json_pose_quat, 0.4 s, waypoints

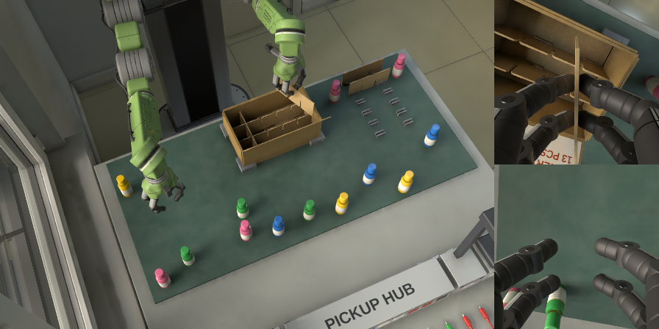R 586 -292 155, 0 0 -100, -26 96 0, 31, tips 19 -23 146, 18 23 147, -18 23 146, -18 -24 147. L 411 175 200, 0 0 -100, -38 93 1, 0, tips 19 6 146, 18 -7 146, -18 -6 146, -18 6 146. Base. Camera 1333 -285 1647, -45 15 -88, 39 92 -4
{"right": {"position": [0.586, -0.292, 0.155], "rotation": [0.000, -0.133, 0.991, -0.001], "gripper": 0.031, "thumb": [0.019, -0.023, 0.146], "index": [0.018, 0.023, 0.147], "middle": [-0.018, 0.023, 0.146], "ring": [-0.018, -0.024, 0.147]}, "left": {"position": [0.411, 0.175, 0.200], "rotation": [0.002, 0.193, -0.981, -0.003], "gripper": 0.000, "thumb": [0.019, 0.006, 0.146], "index": [0.018, -0.007, 0.146], "middle": [-0.018, -0.006, 0.146], "ring": [-0.018, 0.006, 0.146]}, "base": [0.000, 0.000, 0.000]}

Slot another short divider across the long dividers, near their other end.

{"right": {"index": [0.018, 0.023, 0.146], "ring": [-0.018, -0.024, 0.146]}, "left": {"position": [0.411, 0.185, 0.128], "rotation": [0.002, -0.006, -1.000, 0.003], "thumb": [0.018, -0.016, 0.133], "index": [0.018, 0.026, 0.124], "middle": [-0.018, 0.028, 0.124], "ring": [-0.018, -0.026, 0.124]}}
